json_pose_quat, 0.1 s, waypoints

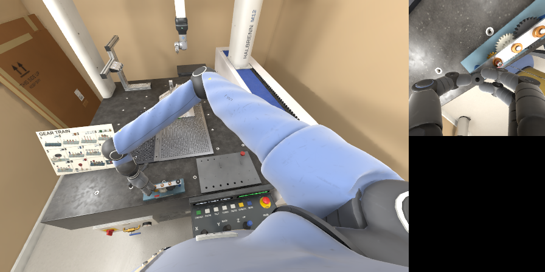R 523 208 70, 0 1 -100, -72 -69 -1, 14, tips 0 -21 158, 15 17 159, -15 15 160. Base. Camera 133 -24 872, 63 -19 -75, -28 -96 0
{"arm": {"position": [0.523, 0.208, 0.070], "rotation": [0.005, -0.920, 0.391, 0.000], "gripper": 0.014, "thumb": [0.000, -0.021, 0.158], "index": [0.015, 0.017, 0.159], "middle": [-0.015, 0.015, 0.160]}, "base": [0.000, 0.000, 0.000]}

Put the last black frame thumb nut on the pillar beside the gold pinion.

{"arm": {"position": [0.523, 0.207, 0.069], "gripper": 0.000, "thumb": [0.000, -0.016, 0.156], "index": [0.015, 0.012, 0.157], "middle": [-0.015, 0.011, 0.158]}}
